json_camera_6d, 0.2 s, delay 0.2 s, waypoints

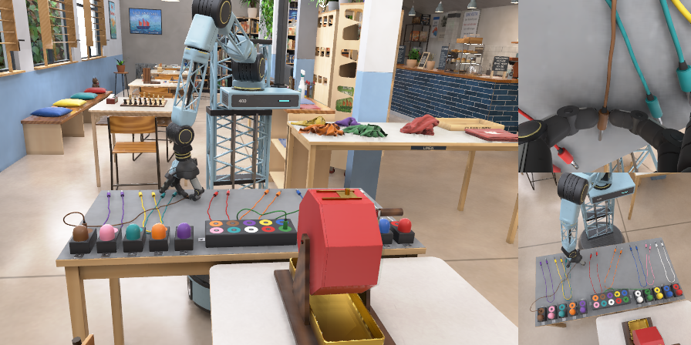R -285 102 1644, 4 90 44, -81 -23 53, 13, tips 0 -20 157, 30 123 159, 0 16 160, -30 125 157. Base. Camera 614, 4 -95 -31
{"arm": {"position": [-0.285, 0.102, 1.644], "rotation": [-0.579, 0.382, -0.721, -0.814, -0.229, 0.533], "gripper": 0.013, "thumb": [0.000, -0.020, 0.157], "index": [0.030, 0.123, 0.159], "middle": [0.000, 0.016, 0.160], "ring": [-0.030, 0.125, 0.157]}, "base": [0.000, 0.000, 0.000]}

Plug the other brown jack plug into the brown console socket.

{"arm": {"position": [-0.285, 0.105, 1.645], "rotation": [-0.608, 0.374, -0.700, -0.793, -0.237, 0.562], "gripper": 0.005, "thumb": [0.000, -0.018, 0.158], "index": [0.030, 0.124, 0.157], "middle": [0.000, 0.011, 0.160], "ring": [-0.030, 0.125, 0.156]}, "base": [0.000, 0.000, -0.001]}
